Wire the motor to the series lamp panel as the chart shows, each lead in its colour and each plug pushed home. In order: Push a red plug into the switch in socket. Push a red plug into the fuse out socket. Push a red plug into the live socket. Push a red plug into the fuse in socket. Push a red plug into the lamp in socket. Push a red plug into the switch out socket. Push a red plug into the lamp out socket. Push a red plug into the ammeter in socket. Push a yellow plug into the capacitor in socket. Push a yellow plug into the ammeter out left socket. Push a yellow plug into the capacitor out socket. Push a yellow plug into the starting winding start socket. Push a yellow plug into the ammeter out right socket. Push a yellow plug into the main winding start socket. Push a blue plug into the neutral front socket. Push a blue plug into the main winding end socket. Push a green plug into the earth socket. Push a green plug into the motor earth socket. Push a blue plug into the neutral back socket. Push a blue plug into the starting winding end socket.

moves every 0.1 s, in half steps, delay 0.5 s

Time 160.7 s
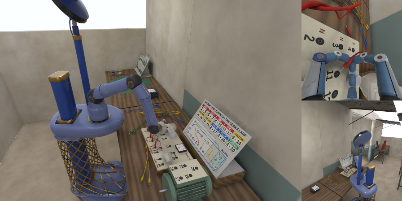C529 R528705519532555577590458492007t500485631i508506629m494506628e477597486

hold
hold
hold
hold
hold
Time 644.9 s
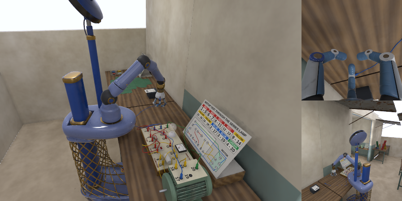C529 R521701598500600499419500558028t500478632i519511633m481511633e488588548

R501530590503516496500
R501528570504512498500
R503522544
R502514521502504499500
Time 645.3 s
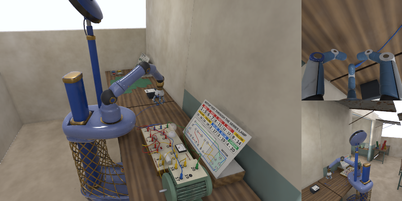C529 R521707619499600498427500568028t500478632i519511633m481511633e487602560

R502506508
R502504504
hold
hold
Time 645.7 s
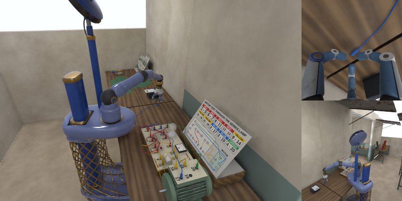C529 R520714640499600499436500577028t500478632i519511633m481511633e482627574

hold
R496508497
R492520498
R485534497
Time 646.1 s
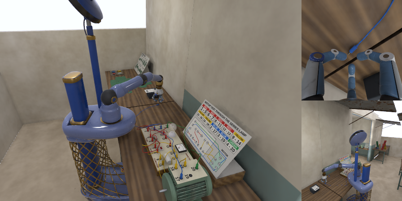C529 R520715642499600499437500577028t500478632i519511633m481511633e481630575

R482542496502500499500
R485540497
R492532498
R497524499
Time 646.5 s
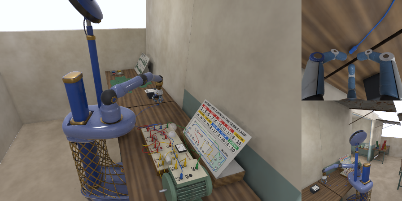C529 R519717642500600500437500577028t500478632i519511633m481511633e481630575

R500516500
hold
hold
R499504498t500502501i498499501m502499501
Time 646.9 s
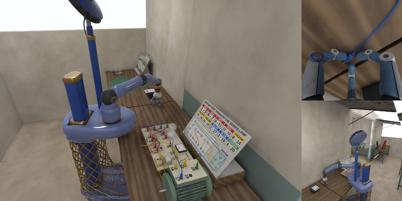C529 R516726641500600500437500577028t500478632i519511633m481511633e481631575

R499502498t500507501i493496501m507496501
Ri495497500m505497500
Rt500507496i491494494m510495494
Rt500513491i483490486m517490486
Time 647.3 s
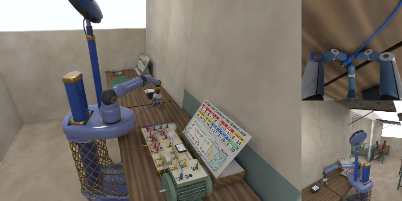C529 R516727641500600501437500577027t500478632i519511632m481511632e481632575

Rt500517487i478487480m522487480
Rt500516489i482488484m518488484
R500498500t500515491i484489486m515489486
R500496500t500511494i489491491m509491491
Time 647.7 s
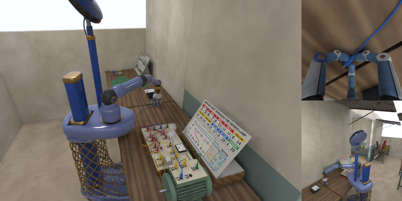C529 R516727641500600500437500577014t500484632i513508631m487508632e481632575

R500494500t500510494i489491491
R500488500i490491492m508491491
R500478500
R500456500t500509494i491492492m508492492
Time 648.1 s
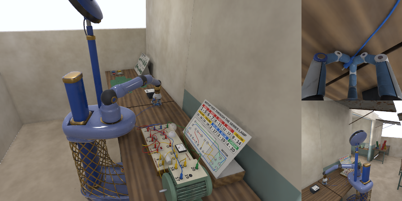C529 R516727641500600500437500577006t500486630i508507629m494507629e481632575

R500438500m507492492
R502440499t500509495i491492493
R501454497i492492493
R500474500
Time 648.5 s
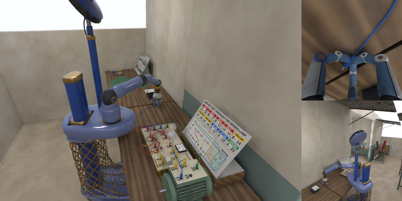C529 R516725641500600500436500577007t500486631i508507629m494507629e481630575

hold
hold
hold
R498494496m506492493
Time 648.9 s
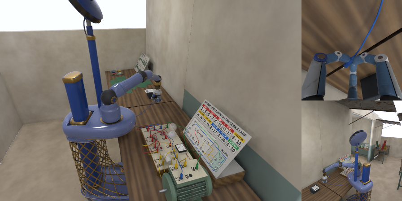C529 R516713641500600501437500577007t500486631i508507629m494507629e481621573

R497484495500502500500
R497472490500504500500
R495462487500506500500
R493448483500508500500
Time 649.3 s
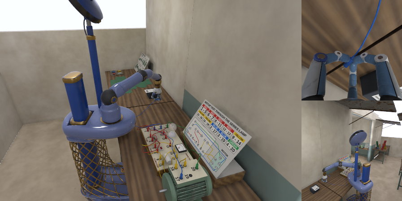C529 R516712641500600500437500577007t500486631i508507629m494507629e481621573

R491436480498510501500
R490424476498512501500t500510494m507492492
R489410472498512501500t500511493i490491491m509491491
R487398466498514501500t500512492i488490490m510490489
